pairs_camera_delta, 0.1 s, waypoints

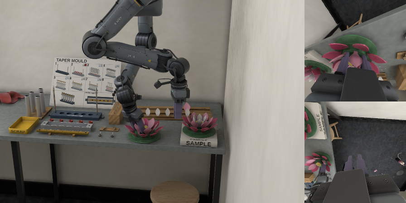R 108 56 1703, -1 94 35, 12 35 -93, 15. L -66 135 2013, 30 78 55, -75 -16 64, 37. Base. Camera 898, 1 -93 -36

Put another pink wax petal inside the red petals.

R: position x=+0 y=+0 z=+1 rotation rx=+0.0 ry=+0.2 rz=-0.1 | L: position x=+0 y=+4 z=-3 rotation rx=+5.5 ry=-0.2 rz=-0.6 grip=-4 | base forward=+1 left=+0 turn_left=+0.0
